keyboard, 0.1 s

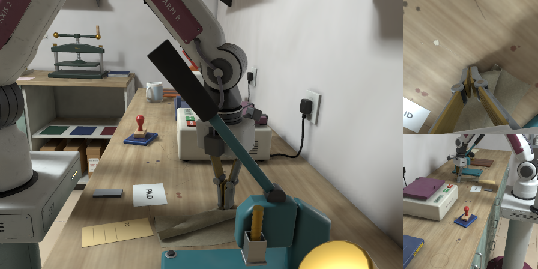R 63 327 601, 8 99 11, 83 0 -56, 1. Camera 345, 1 30 95, 100 -4 0

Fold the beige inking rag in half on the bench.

> x1
